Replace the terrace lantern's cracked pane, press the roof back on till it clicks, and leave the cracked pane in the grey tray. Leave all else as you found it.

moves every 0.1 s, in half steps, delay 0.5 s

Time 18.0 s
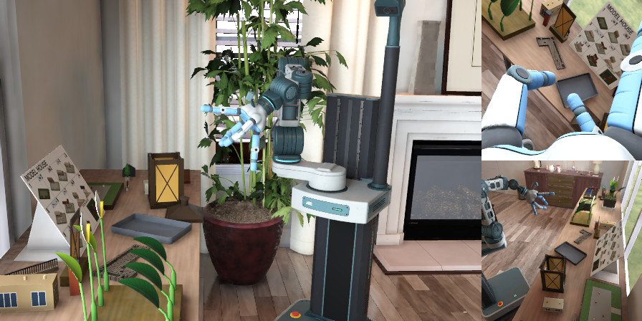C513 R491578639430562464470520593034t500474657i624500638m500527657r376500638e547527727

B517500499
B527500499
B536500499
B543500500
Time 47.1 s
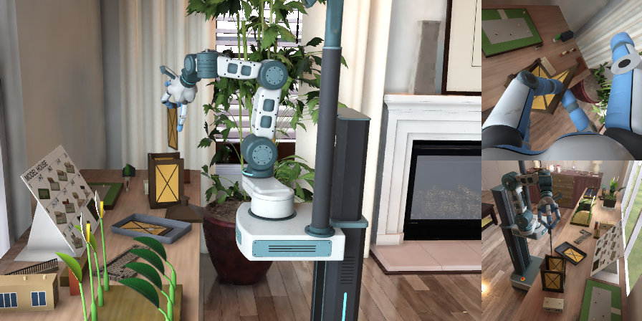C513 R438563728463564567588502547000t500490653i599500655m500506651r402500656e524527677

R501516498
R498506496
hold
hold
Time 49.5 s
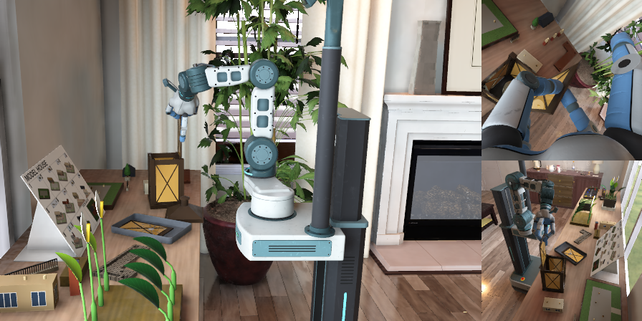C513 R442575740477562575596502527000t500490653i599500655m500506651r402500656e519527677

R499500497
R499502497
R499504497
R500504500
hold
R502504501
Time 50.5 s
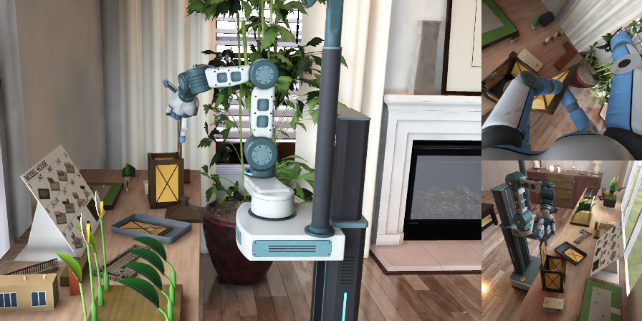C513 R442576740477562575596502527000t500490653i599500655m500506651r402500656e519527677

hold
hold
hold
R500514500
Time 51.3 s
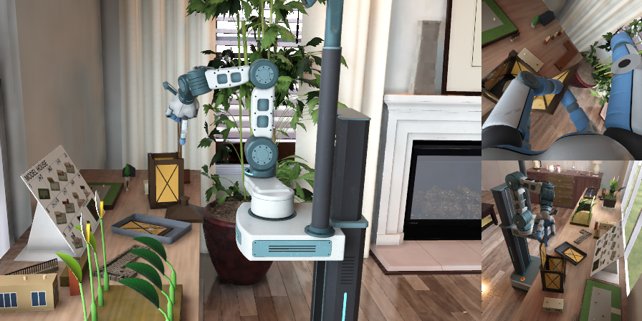C513 R442577740477562575596502527000t500490653i599500655m500506651r402500656e519527677

R498562503476500493500
R500566500484498495500
R501570498
R501574498497500501500
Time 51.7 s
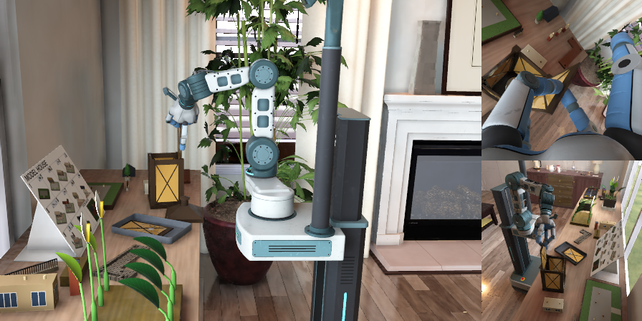C513 R442585740477565572596503528000t500490653i599500655m500506651r402500656e519527677

R500572500
R500562500e481510509
R501548498
R501534498
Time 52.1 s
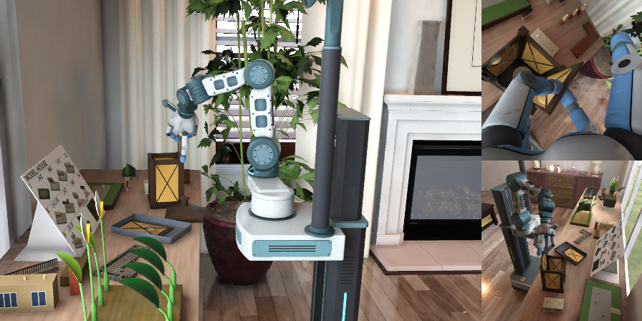C513 R442599740480574564596503528000t500490653i599500655m500506651r402500656e516527678

R500526500t500516489i499500500m500477482
R500514500t500506497m500492495
Rt500499500i501500500m500501500
Rt500497500i501500500m500503500
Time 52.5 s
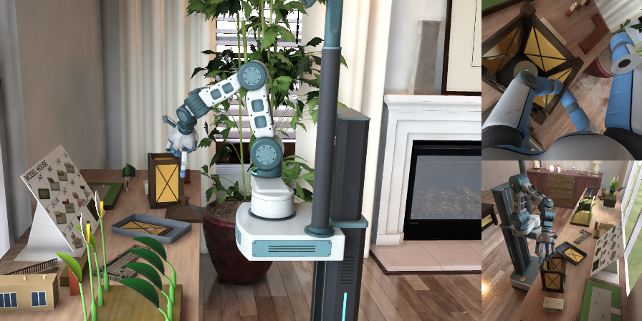C513 R442615740480575563596503527000t500490653i599500655m500506651r402500656e510529680

Rt500495500m500505500
Rt500490502i512500493m500512503r488500493
Rt500489504i518500488m500514505r485500491
Rt500492503i518500488r481500488
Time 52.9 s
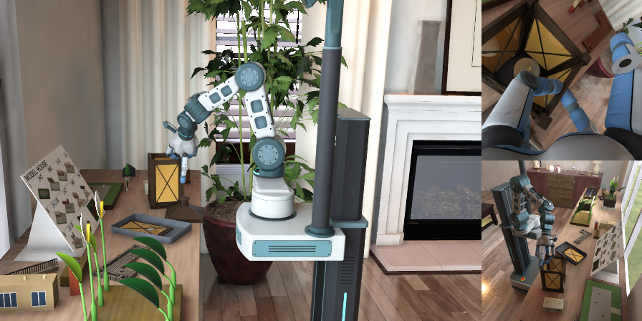C513 R442618740479575563596503527000t500489653i598500656m500507652r402500656e508529680

R501496498t500493502i514500490m500510503r484500489
R502486497i509500493r488500492
R502474492i506500495r492500494
R504460481i504500497
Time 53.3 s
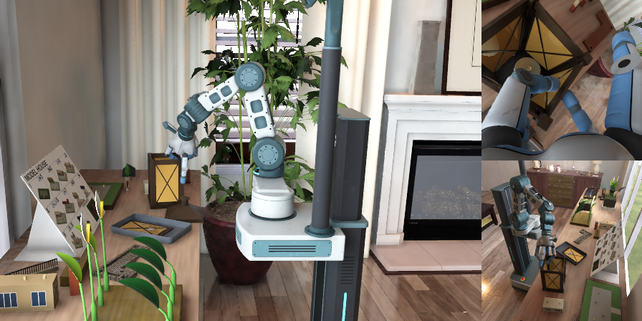C513 R442618740480575563596503527013t500482654i604500653m500514653r398500653e508529680

R505450473m500501500r498500498
R508446467
R508448467
R506460474
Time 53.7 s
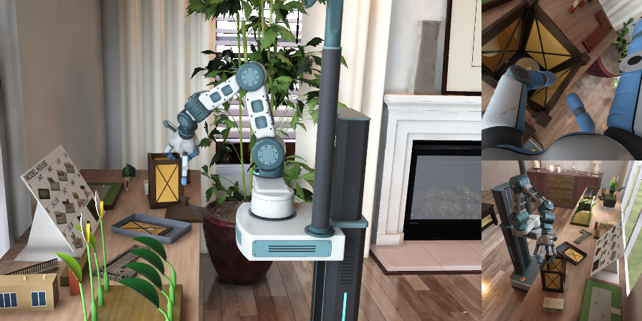C513 R442616740480575563596503527033t500473657i621500641m500526657r379500641e509529680

R504474481
R503488490
hold
R500500500
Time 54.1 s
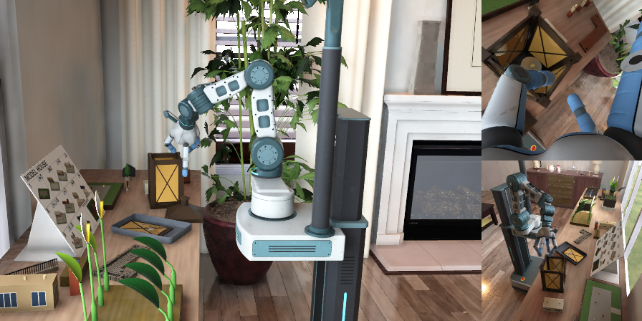C513 R444605734479575563596503528035t500473657i624500638m500527657r376500638e516527678

hold
hold
hold
B496500500
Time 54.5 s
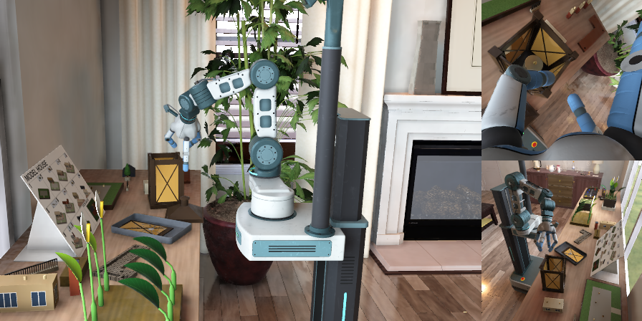C513 R445600730479575563596503528035t500473657i624500638m500527657r376500638e519527677

B485500500
B470500500
B457500500
B449500501
B447500501
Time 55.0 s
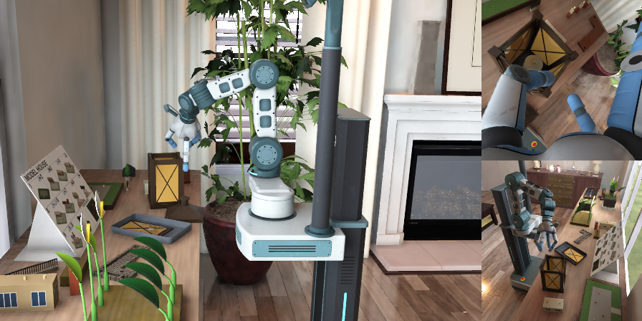C513 R445601730480575563596503527035t500473657i624500638m500527657r376500638e519527677

B451500501
B460500501
B472500501
B487500501
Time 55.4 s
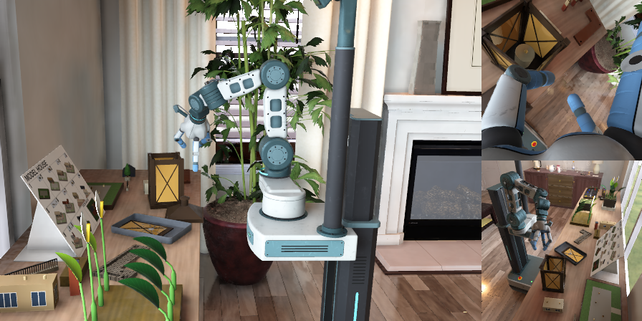C513 R459601731480575563596503527035t500473657i624500638m500527657r376500638e537527678

hold
hold
hold
hold
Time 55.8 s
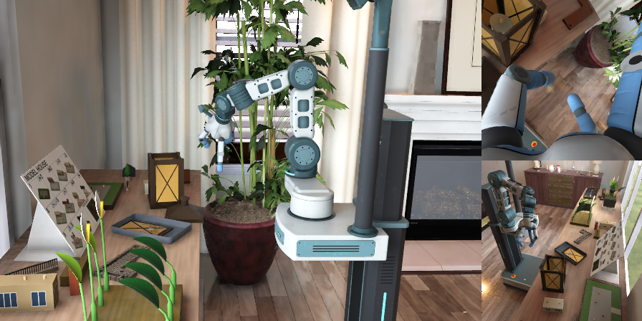C513 R478600732479575563596503528035t500473657i624500638m500527657r376500638e552527679

hold
hold
hold
Rm500501501
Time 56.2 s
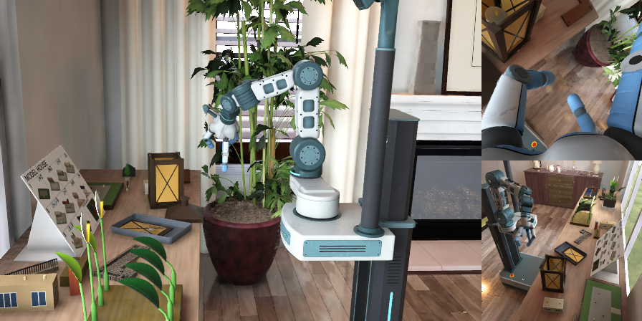C513 R480601732479575563596503528035t500473657i624500638m500527657r376500638e556527680

Rt500492503i497500503m500508503r503500503
Rt500471507i488500510m500529507r512500510
Rt500452505i477500516m500551504r523500516
Rt500448498i473500516m500556498r526500516
Rt500460494i479500511m500543494r521500511
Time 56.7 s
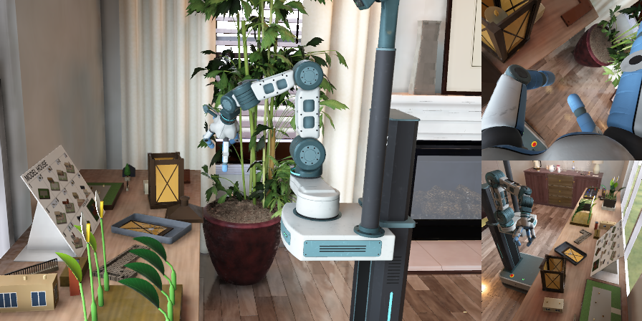C513 R481601732479575563596503528035t500473657i624500638m500527657r376500638e556527680

Rt500478494
hold
hold
R496508491497494505500t500504499i494500500m500497499r505500500
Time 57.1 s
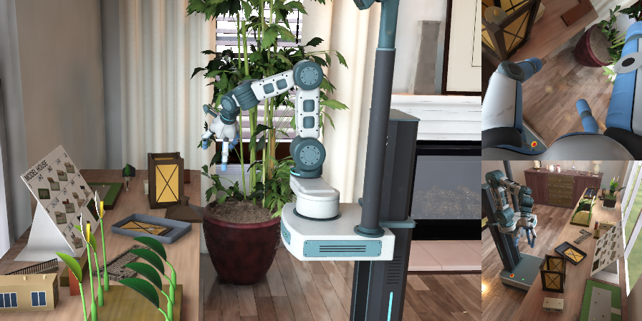C513 R481601732479575563596503528104t500437664i610500650m500560664r390500650e556527680

R494516483494486510500t500512500i487500500m500489499r512500500
R492524474492478514500t500512500i488500500r512500500
R489530468488472516500t500512500i488500500m500489500r512500500
R486534464486472520500t500512500i488500500m500488500r511500500
